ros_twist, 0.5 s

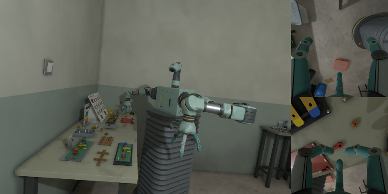R 41 -773 54, 0 1 -100, -99 -10 0, 32, tips 0 -24 133, 21 12 133, -21 12 133. L 301 421 151, 0 0 -100, 7 -100 0, 142, tips 0 82 147, 71 -41 147, -71 -41 147. Base. Camera 954 973 488, -55 -83 -11, -83 54 11

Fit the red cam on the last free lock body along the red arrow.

right_twist: {linear: {x: -0.002, y: 0.001, z: -0.011}, angular: {x: 0.00, y: 0.00, z: 0.00}}
right_gripper: {position: 0.032}
right_thumb: {thumb_x: 0.000, thumb_y: 0.000, thumb_z: 0.000}
right_index: {index_x: 0.000, index_y: 0.000, index_z: 0.000}
right_middle: {middle_x: 0.000, middle_y: 0.000, middle_z: 0.000}
left_twist: {linear: {x: 0.000, y: 0.000, z: 0.000}, angular: {x: 0.00, y: 0.00, z: 0.00}}
left_gripper: {position: 0.142}
left_thumb: {thumb_x: 0.000, thumb_y: 0.000, thumb_z: 0.000}
left_index: {index_x: 0.000, index_y: 0.000, index_z: 0.000}
left_middle: {middle_x: 0.000, middle_y: 0.000, middle_z: 0.000}
cmd_vel: {linear: {x: 0.000, y: 0.000}, angular: {z: 0.000}}
